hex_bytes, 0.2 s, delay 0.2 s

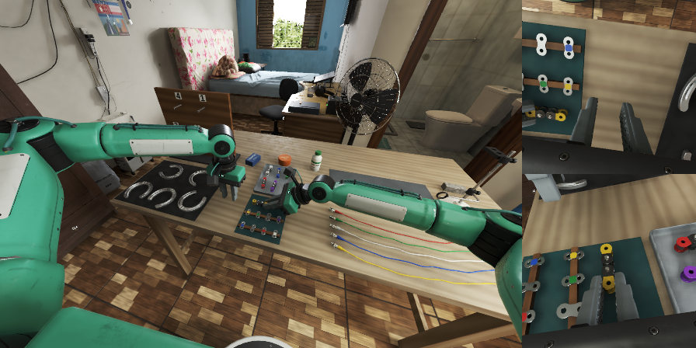R 25 490 431, -76 60 24, 29 -1 96, 14. L -107 433 418, 0 100 -1, -94 0 35, 27. Camera 516, 0 63 78, 100 0 0

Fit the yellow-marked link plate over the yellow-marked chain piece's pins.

86799B6867287F88A8FFF7FB6B88EB80380C7E7C3E
